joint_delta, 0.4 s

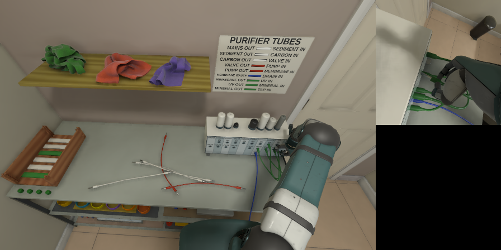R joints 35 71 67 34 80, 598 -338 927, 34 48 -81, -28 -77 -58, 1, tips 16 36 106, 18 57 108, 7 46 63. Torso joints 844. Base. Head 2 48. Camera 18 176 1794, 67 2 -74, 4 -100 0

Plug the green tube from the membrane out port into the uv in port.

R504485523492494499t504515491i503484490m500500498 B500500500
